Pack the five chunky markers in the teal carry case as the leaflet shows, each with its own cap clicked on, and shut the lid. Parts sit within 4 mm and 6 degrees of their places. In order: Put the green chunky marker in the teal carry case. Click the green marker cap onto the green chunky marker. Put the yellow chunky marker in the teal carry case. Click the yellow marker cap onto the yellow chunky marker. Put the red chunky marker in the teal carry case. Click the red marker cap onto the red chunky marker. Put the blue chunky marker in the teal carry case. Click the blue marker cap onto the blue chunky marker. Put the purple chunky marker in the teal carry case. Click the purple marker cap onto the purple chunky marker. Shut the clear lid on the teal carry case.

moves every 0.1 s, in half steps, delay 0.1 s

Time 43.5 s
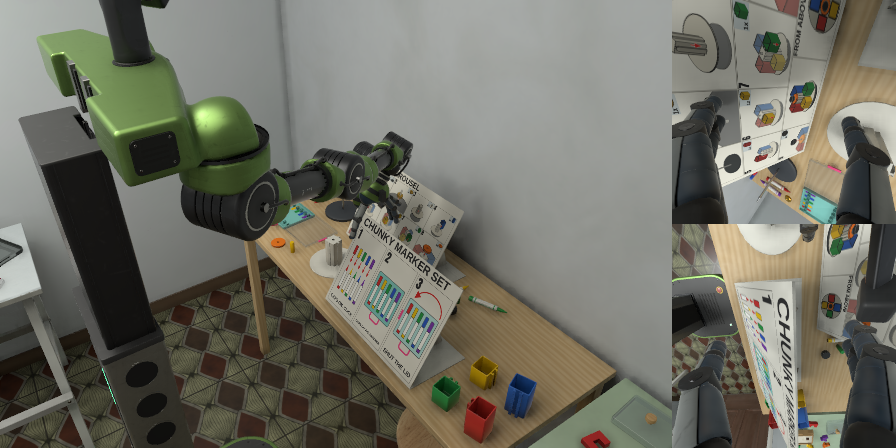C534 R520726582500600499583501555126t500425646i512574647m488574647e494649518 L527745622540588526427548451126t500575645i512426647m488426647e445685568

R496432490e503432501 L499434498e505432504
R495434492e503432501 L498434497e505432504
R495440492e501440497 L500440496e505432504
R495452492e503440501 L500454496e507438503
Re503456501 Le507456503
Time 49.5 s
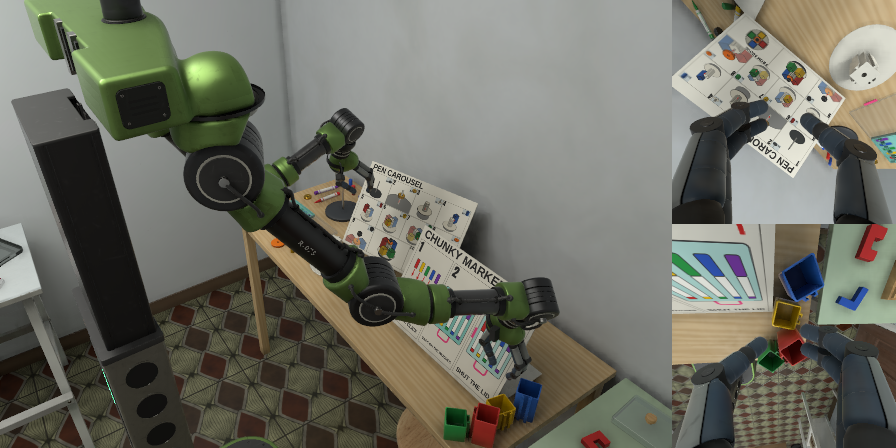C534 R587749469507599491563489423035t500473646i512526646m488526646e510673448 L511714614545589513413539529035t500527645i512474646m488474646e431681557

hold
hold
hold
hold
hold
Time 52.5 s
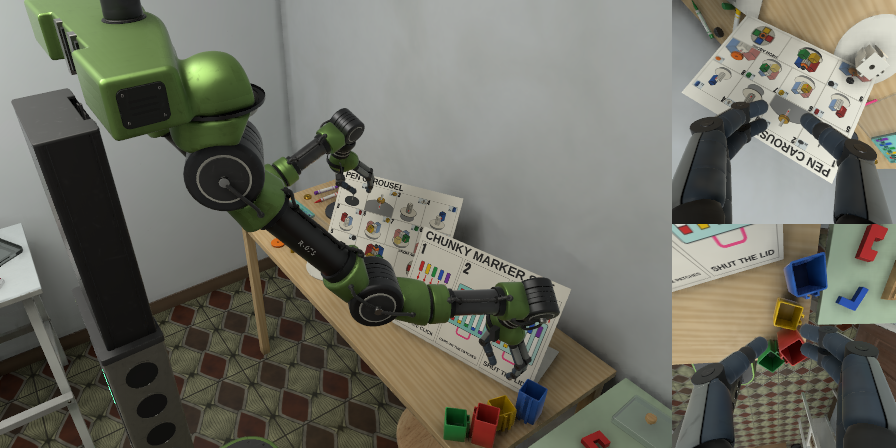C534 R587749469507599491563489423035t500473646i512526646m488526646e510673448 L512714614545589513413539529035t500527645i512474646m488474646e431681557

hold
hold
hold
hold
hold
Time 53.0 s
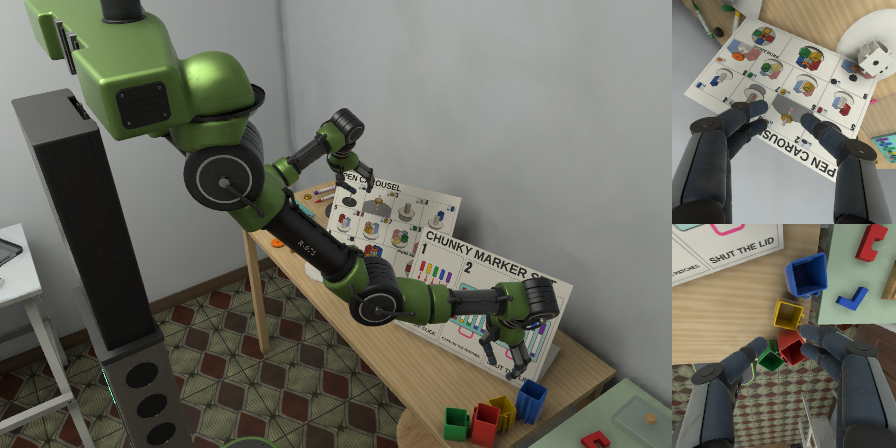C534 R587749469507599491563489423035t500473646i512526646m488526646e510673448 L512714614545589513413539529035t500527645i512474646m488474646e431681557

hold
hold
hold
hold
hold
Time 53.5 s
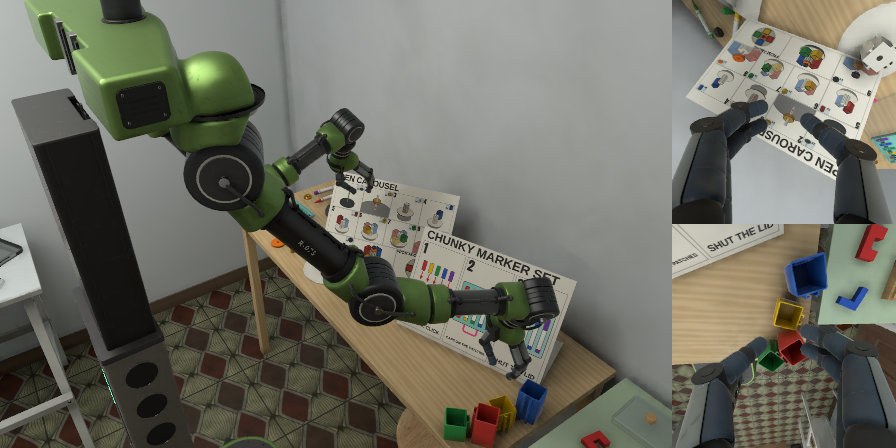C534 R587749469507599491563489423035t500473646i512526646m488526646e510673448 L512714614545589513413539529035t500527645i512474646m488474646e431681557

hold
hold
hold
hold
hold
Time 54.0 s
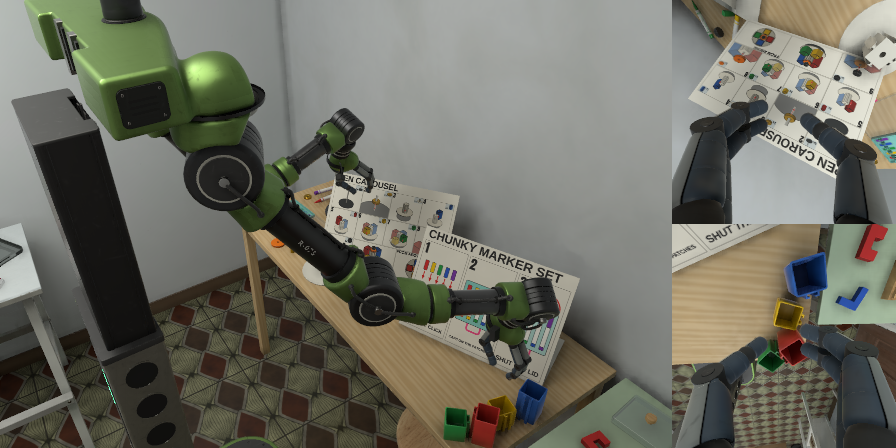C534 R587749469507599491563489423035t500473646i512526646m488526646e510673448 L512714614545589513413539529035t500527645i512474646m488474646e431681557

hold
hold
hold
hold
hold
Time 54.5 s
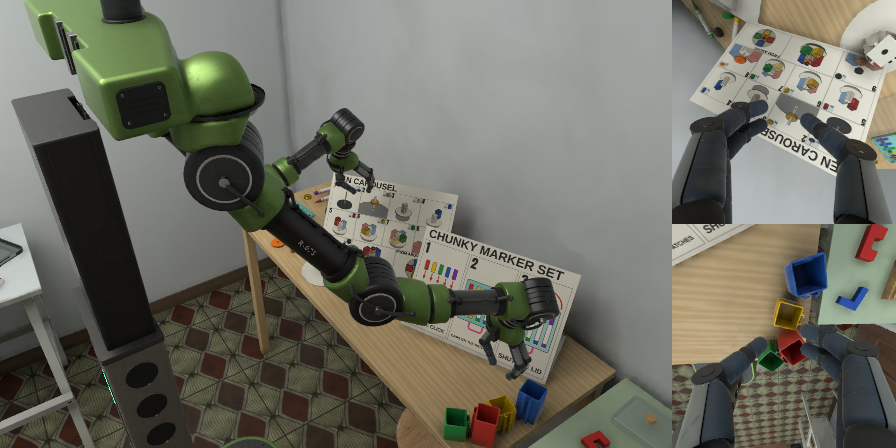C534 R587749469507599491563489423035t500473646i512526646m488526646e510673448 L512714614545589513413539529035t500527645i512474646m488474646e431681557

hold
hold
hold
hold
hold
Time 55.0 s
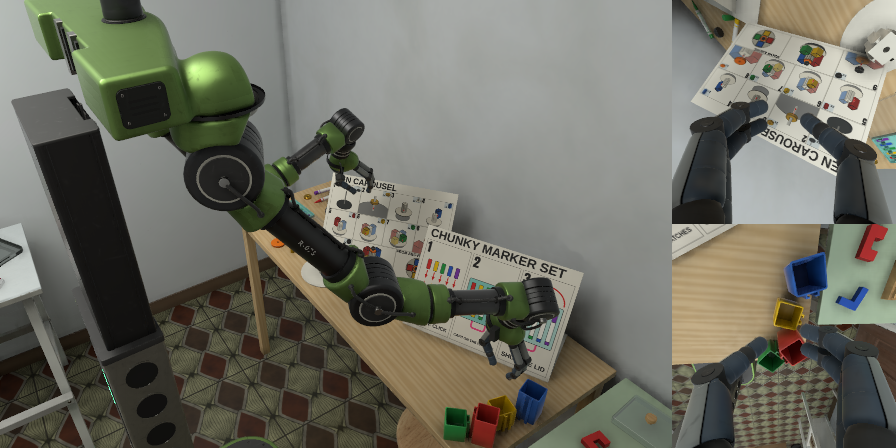C534 R587749469507599491563489423035t500473646i512526646m488526646e510673448 L512714614545589513413539529035t500527645i512474646m488474646e431681557

hold
hold
hold
hold
hold
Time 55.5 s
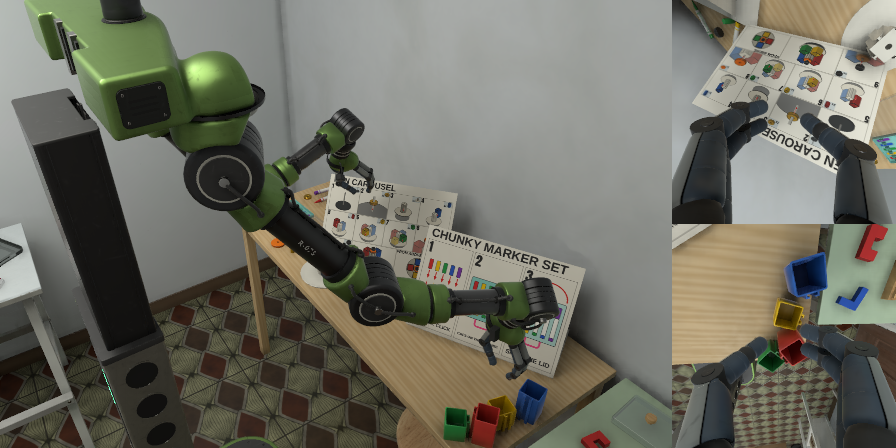C534 R587749469507599491563489423035t500473646i512526646m488526646e510673448 L512714614545589513413539529035t500527645i512474646m488474646e431681557

hold
hold
hold
hold
hold
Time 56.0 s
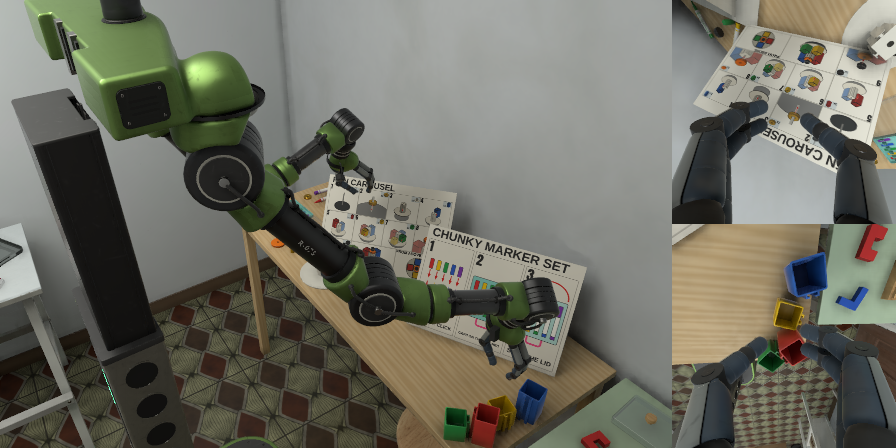C534 R587749469507599491563489423035t500473646i512526646m488526646e510673448 L512714614545589513413539529035t500527645i512474646m488474646e431681557

hold
hold
hold
hold
hold
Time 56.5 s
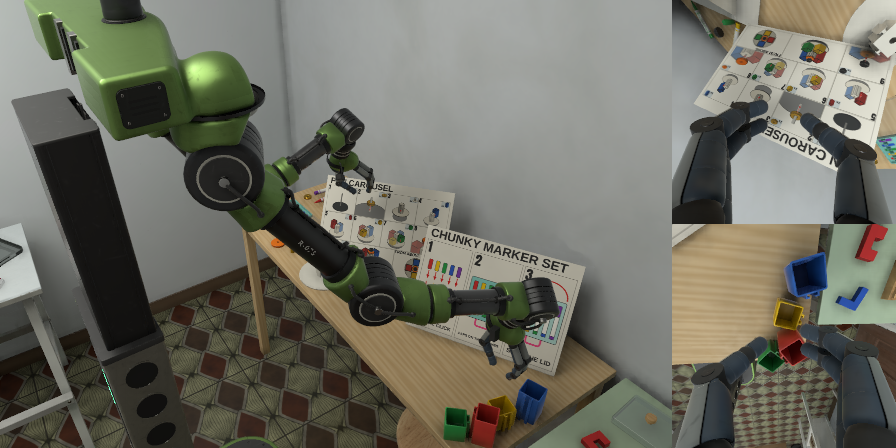C534 R587749469507599491563489423035t500473646i512526646m488526646e510673448 L512714614545589513413539529035t500527645i512474646m488474646e431681557

hold
hold
hold
hold
hold
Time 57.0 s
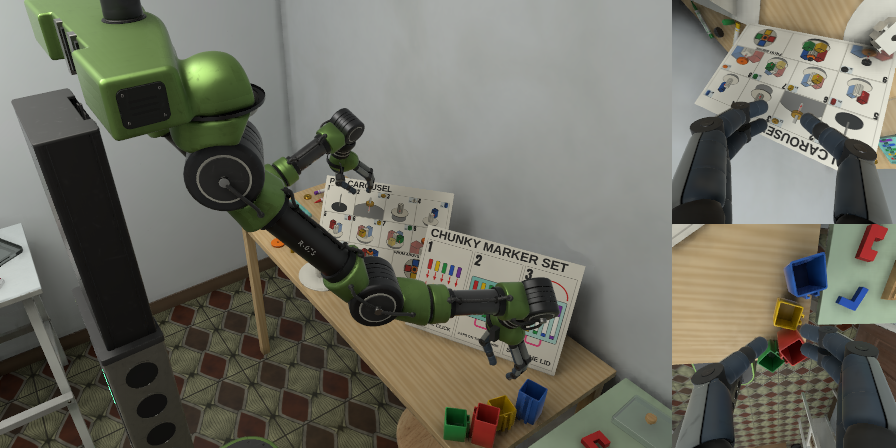C534 R587749469507599491563489423035t500473646i512526646m488526646e510673448 L512714614545589513413539529035t500527645i512474646m488474646e431681557

hold
hold
hold
hold
hold
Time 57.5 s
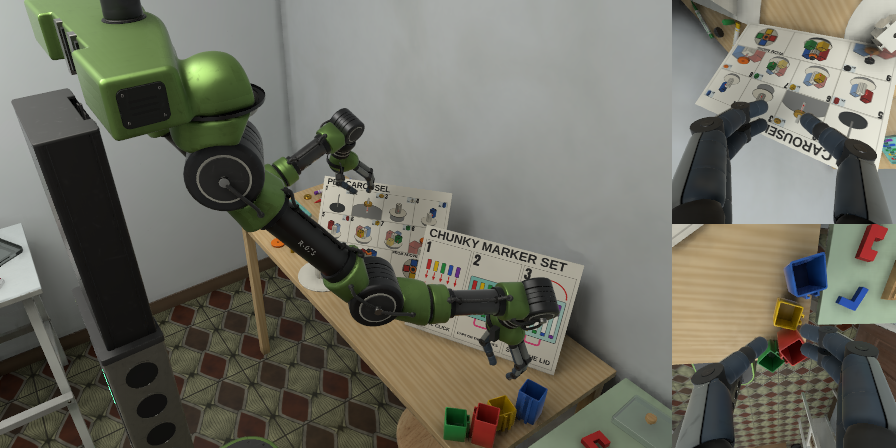C534 R587749469507599491563489423035t500473646i512526646m488526646e510673448 L512714614545589513413539529035t500527645i512474646m488474646e431681557

hold
hold
hold
hold
hold
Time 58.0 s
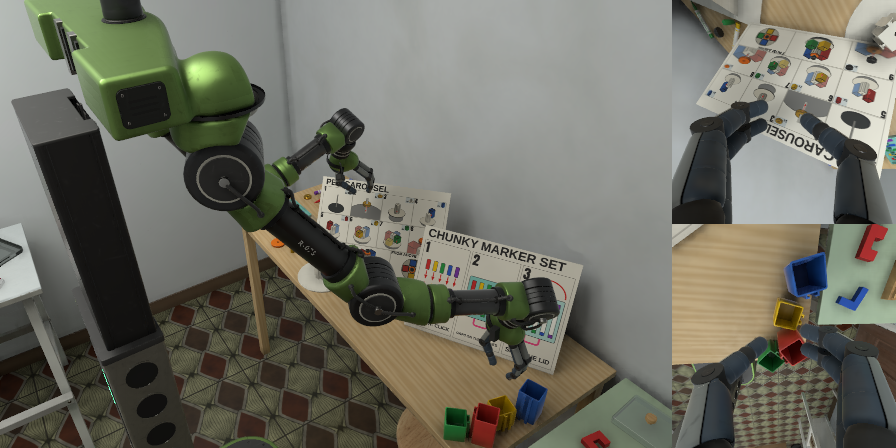C534 R587749469507599491563489423035t500473646i512526646m488526646e510673448 L512714614545589513413539529035t500527645i512474646m488474646e431681557

hold
hold
hold
hold
hold
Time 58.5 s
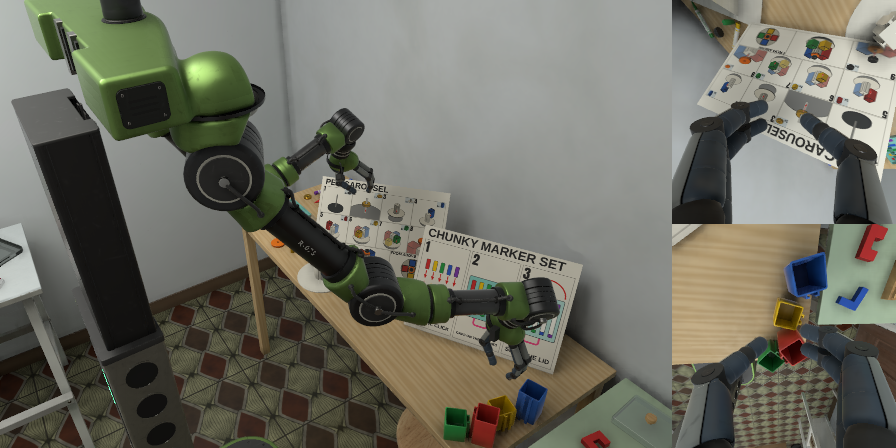C534 R587749469507599491563489423035t500473646i512526646m488526646e510673448 L512714614545589513413539529035t500527645i512474646m488474646e431681557

hold
hold
R477508491503516501500t500493500i500507501m500507501
R457520480506536501500t500485500i500515501m500515501
R430536469508558502500i500514500m500514500
R415544460511574502500
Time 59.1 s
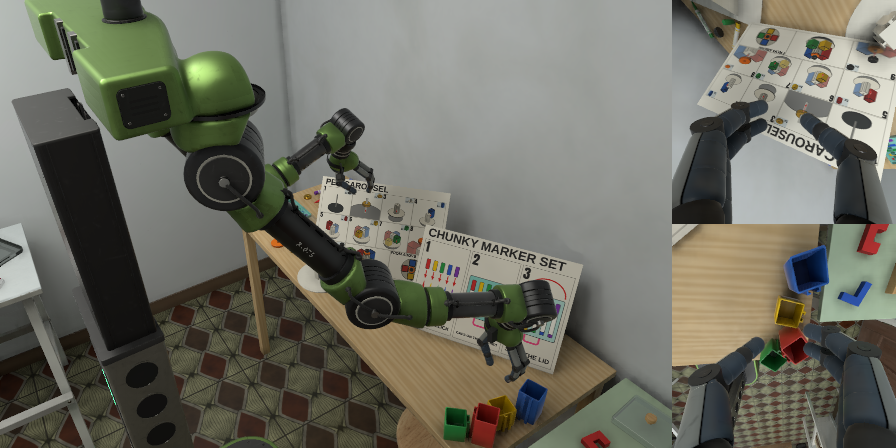C534 R585750468506599492558490419048t500467646i512532647m488532647e507675447 L512714614545589513413539529035t500527645i512474646m488474646e431681557

R405550456511582502500
R404550454511584502500
R410546460511578502500
R420544463511570502500
R441546474508552502500
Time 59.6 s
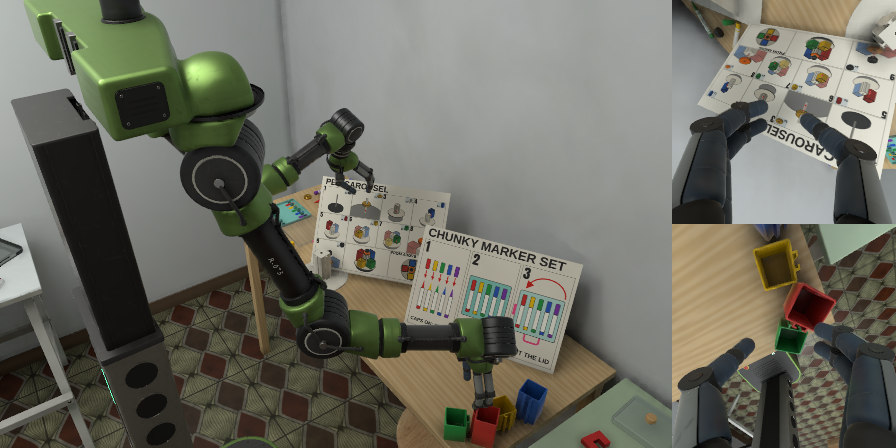C534 R569760460501600497510497401065t500458646i512541647m488541647e484688441 L511714614545589513413539529035t500527645i512474646m488474646e431681557

R460546483504534500500
R479534490
R490520495500508500500
hold
hold
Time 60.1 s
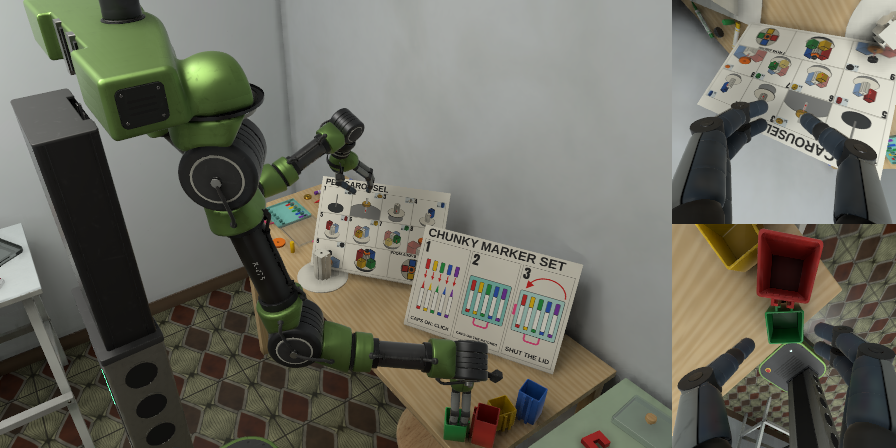C534 R561767456500600500486500401065t500458646i512541647m488541647e474691440 L511714614545589513413539529035t500527645i512474646m488474646e431681557

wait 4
R497498499
hold
hold
R498522497500502500500
R500546496
R501564497500504500500
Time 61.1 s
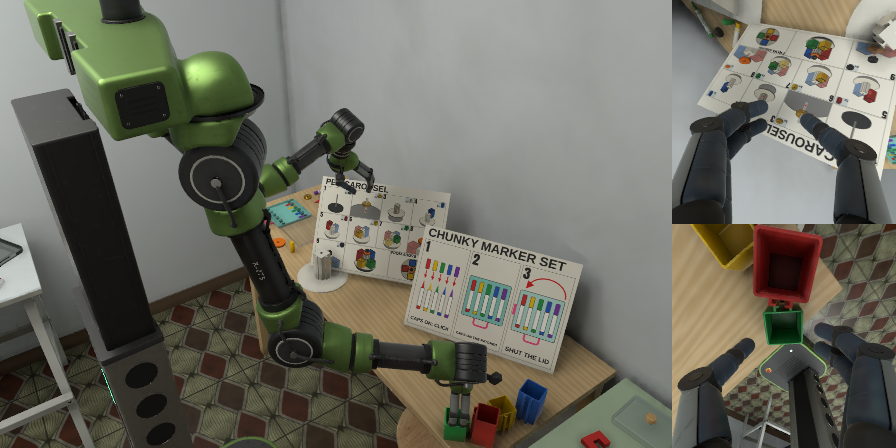C534 R561769456500600500485500401065t500458646i512541647m488541647e474691440 L511714614545589513413539529035t500527645i512474646m488474646e431681557

R501566497
R500554500
R497540499
R497522499
R497510499
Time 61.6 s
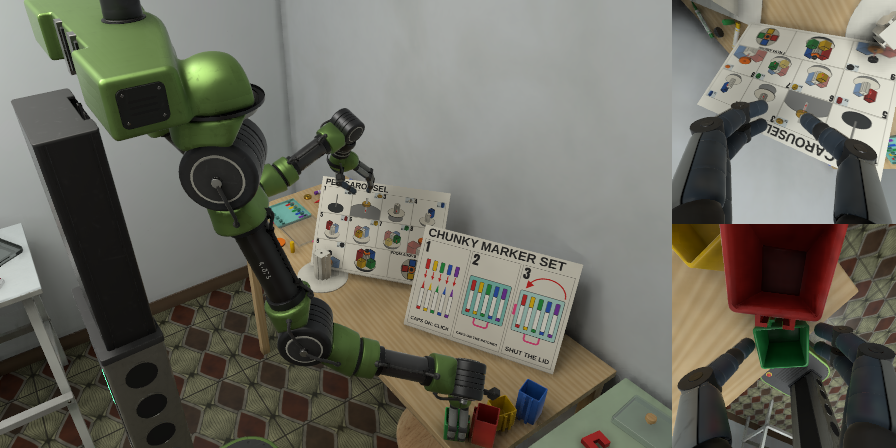C534 R561780456500600500484500401065t500458646i512541647m488541647e479689440 L512714614545589513413539529035t500527645i512474646m488474646e431681557

hold
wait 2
Rt500505500i500495500m500495500
hold
Rt500505500i500495500m500495500
Rt500505500i500495500m500495500
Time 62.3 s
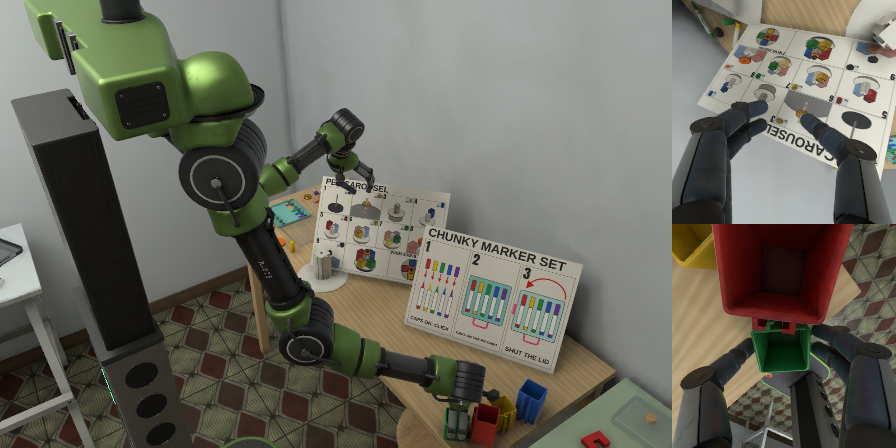C534 R561781456500600500484500401057t500463646i512537647m488537647e479689440 L511714614545589513413539529035t500527645i512474646m488474646e431681557

Rt500505500i500495500m500495500
Rt500505500i500495500m500495500
Rt500505500i500495500m500495500
Rt500502500i500499500m500499500
Rt500505498i500496499m500497499
Rt500509498i500493499m500494499
Rt500510497i500492498m500492498
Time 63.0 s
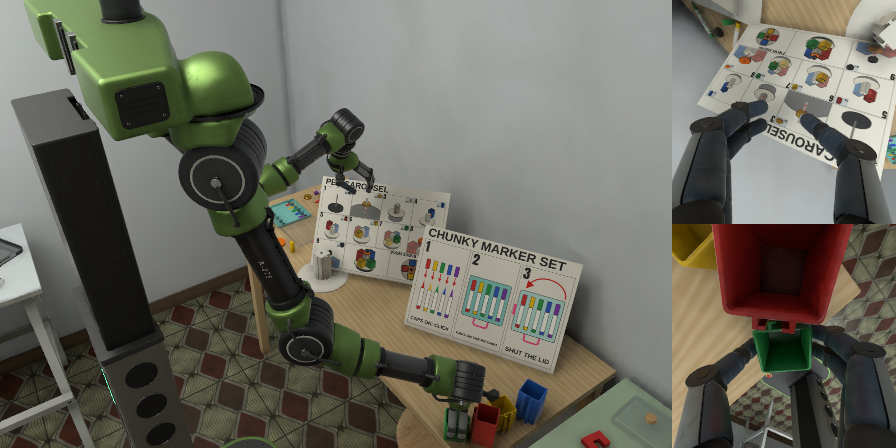C534 R561781456500600500484500401048t500467645i512533647m488533647e479689440 L511714614545589513413539529035t500527645i512474646m488474646e431681557

Rt500510498
Ri500491498
Rm500492499
Ri500492499
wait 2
R499490506500494500500
R497484514500484500500
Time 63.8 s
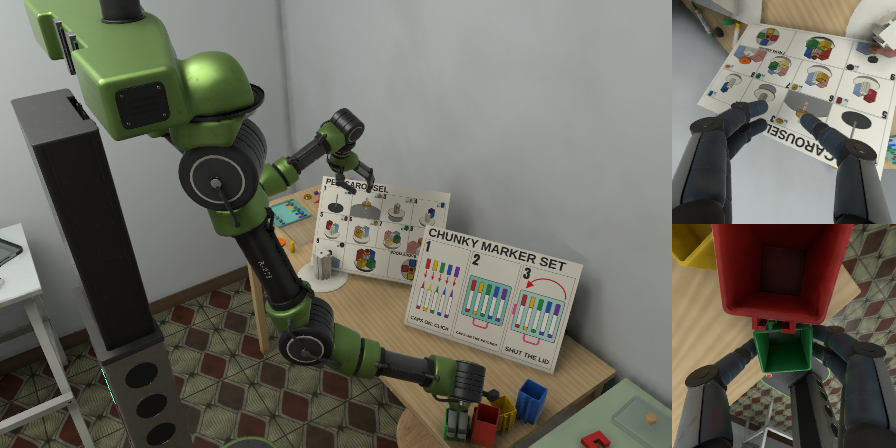C534 R561781456500600500484500401047t500468645i512533647m488532646e479689440 L511714614545589513413539529035t500527645i512474646m488474646e431681557

R497484528499468498500
R495488541499454498500
R495494551500444500500
R493496556500438500500
R494498558501434502500
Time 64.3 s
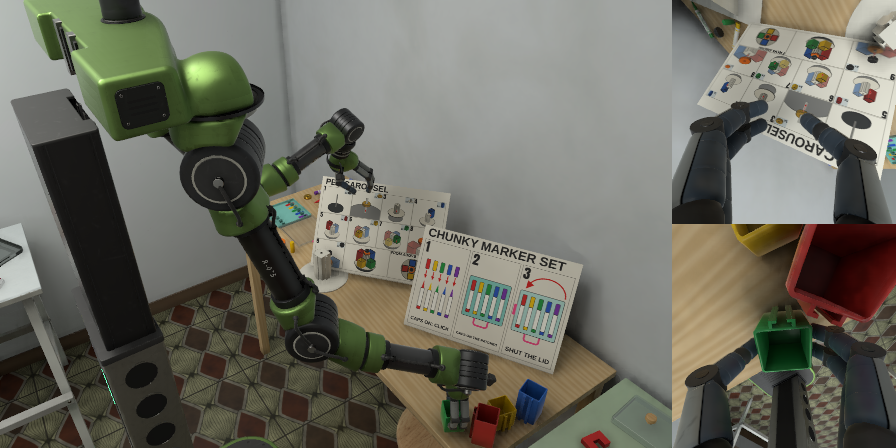C534 R560779462501600500509500400047t500468645i512533647m488533646e482688441 L511714614545589513413539529035t500527645i512474646m488474646e431681557

R493498559501434502500
R494496558501436502500
R494496554500442500500
R492496548500448500500
R493498540500456500500
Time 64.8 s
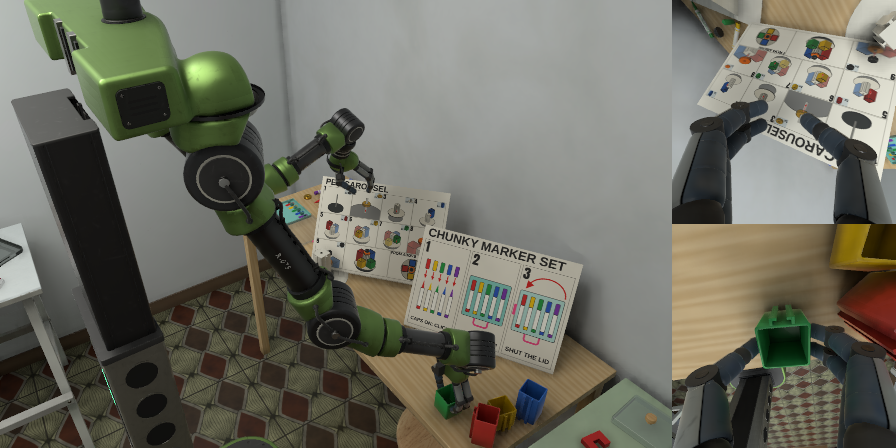C534 R560779473500600500549500413047t500468645i512533647m488533646e491685446 L512714614545589513413539529035t500527645i512474646m488474646e431681557

R495504529500468500500
R496512519501480502500
hold
hold
R496508500500498500500
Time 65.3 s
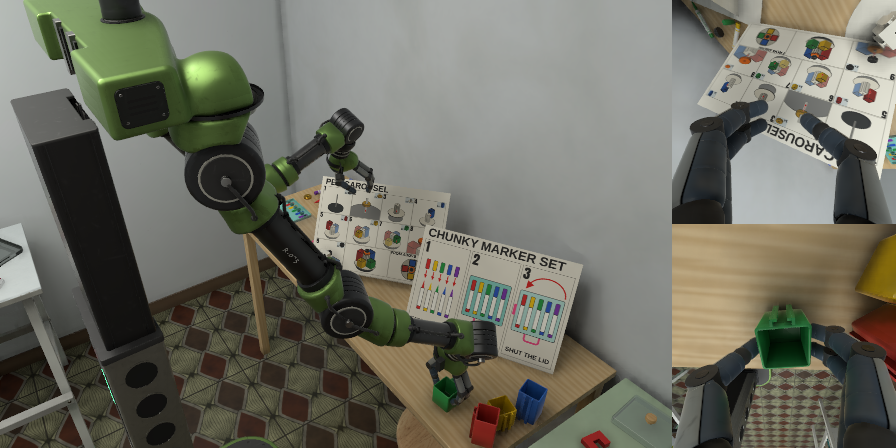C534 R559780478500600500564500423047t500468645i512533646m488533646e497682449 L511714614545589513413540529035t500527645i512474646m488474646e431681557

hold
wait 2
R496504500t500504499i500495499m500496499
Rt500501500i500499500m500499500
Rt500498500i500501500m500501500
R496498500t500497500i500503500m500503500
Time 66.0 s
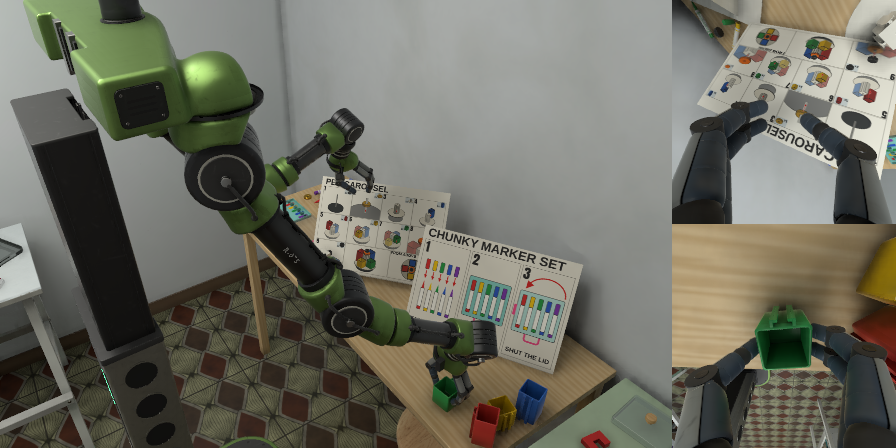C534 R559780478500600500565499424048t500468645i512533646m488533646e497681450 L511714614545589513413539529035t500527645i512474646m488474646e431681557

R497472499t500496500i500504500m500504500
R500442493503502498500t500492500i500508500m500508500
R517406470506510491500t500489500i500509500m500509500
R532386442512520485500t500491501
R539394413517528478500i500504500m500504500
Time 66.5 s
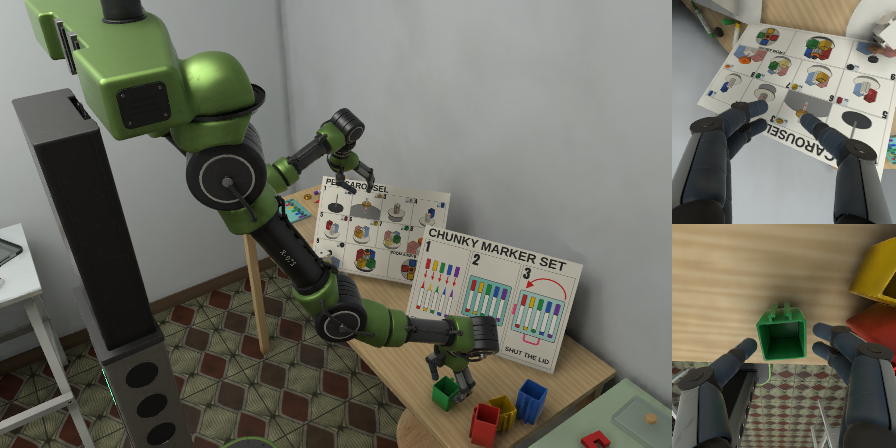C534 R560776478501600500564500423061t500461645i512539647m488539646e492684448 L512714615545589513413539529035t500527645i512474646m488474646e431681557

R539418397519532474500
R528456399517530475500
R518486413514524477500
R509500440509516485500
hold
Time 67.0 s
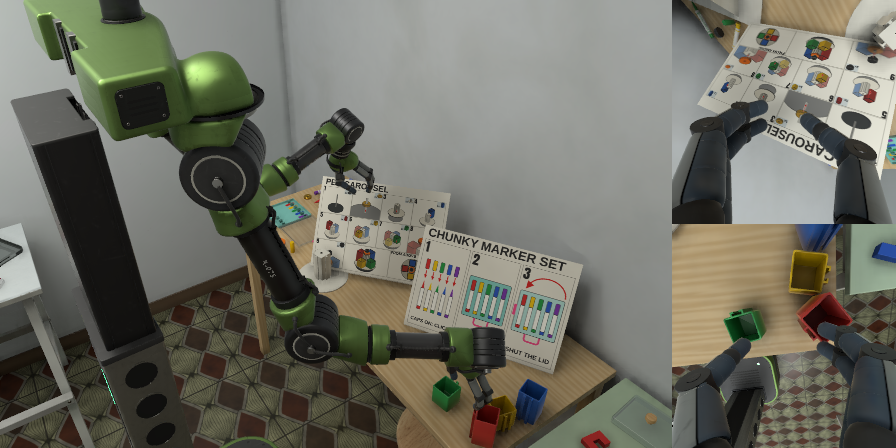C534 R567760461517598510548501413073t500454646i512545647m488544647e481689440 L511714614545589513413539529035t500527645i512474646m488474646e431681557

hold
R498500497
hold
hold
B503500499
B513500499
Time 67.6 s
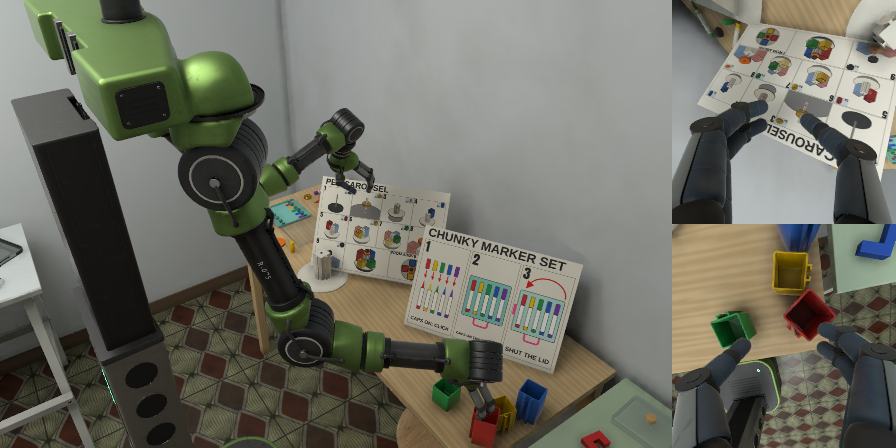C534 R568761457521597512545501411073t500454646i512545647m488544647e479689439 L512714614545589513413539529035t500527645i512474646m488474646e431681557

B525500500
B536500500
B542500500
B543501500
B537501500
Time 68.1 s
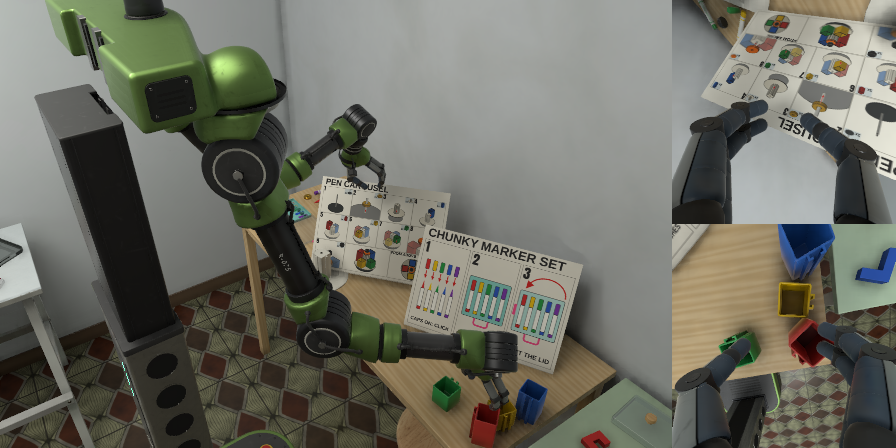C534 R579761464522597512545501411073t500454646i512545647m488544647e491689446 L523714621545588513413540530035t500527645i512474646m488474646e443681565

B525500500
B511500500
hold
hold
hold
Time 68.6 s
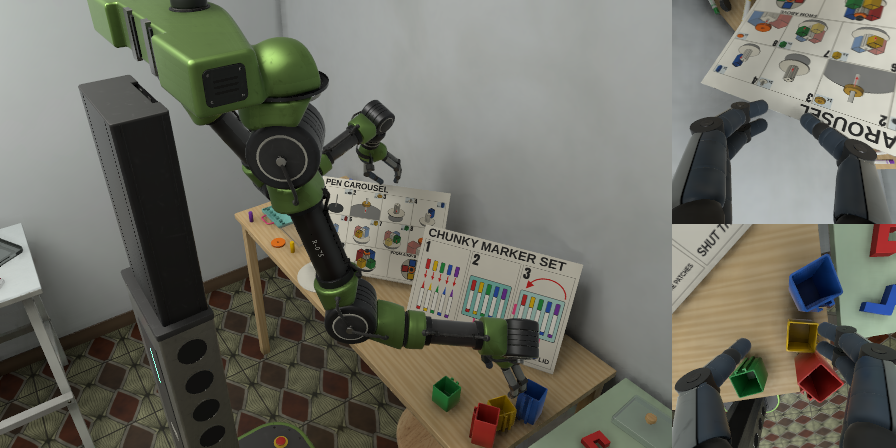C534 R588761470521597511545501411073t500454646i512545647m488544647e499690453 L533714628545589513413539530035t500527645i512474646m488474646e451681571

hold
hold
hold
hold
hold
